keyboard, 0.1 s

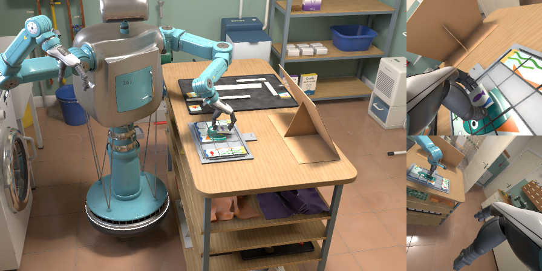R -453 689 1493, 0 100 0, 90 0 -43, 96, tips 15 -12 123, 21 106 124, 4 106 125. L 102 994 1723, -9 100 -1, -97 -9 -23, 50, tips 15 -15 124, 24 -79 125, 7 -80 125. Base. Camera 1050, 1 52 86, 100 -2 0

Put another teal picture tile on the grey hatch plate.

L> a13 f2 s20 x15
